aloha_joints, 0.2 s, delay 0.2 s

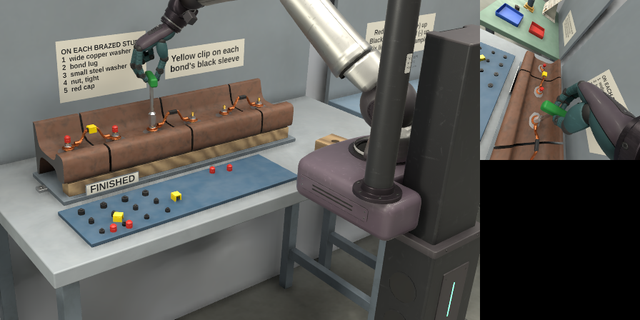R joints -20 50 -24 59 57 65 -83, 682 191 1043, 0 -1 -100, 38 93 0, 14, tips 14 32 124, 23 60 124, 5 62 124, -10 43 56, -22 42 51. Torso joints 706. Base. Camera -711 1003 1539, 71 -57 -41, -61 -79 4
[-0.344, 0.874, -0.423, 1.030, 0.999, 1.136, -1.454, 0.14, 0.014, 0.032, 0.124, 0.023, 0.060, 0.124, 0.005, 0.062, 0.124, -0.010, 0.043, 0.056, -0.022, 0.042, 0.051, 0.706, 0.000, 0.000, 0.000]

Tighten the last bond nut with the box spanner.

[-0.761, 0.828, -0.828, 1.323, 0.936, 0.663, -0.543, 0.00, 0.018, 0.064, 0.109, 0.021, 0.044, 0.118, 0.005, 0.047, 0.117, -0.010, 0.043, 0.056, -0.022, 0.042, 0.051, 0.706, 0.000, 0.000, 0.000]
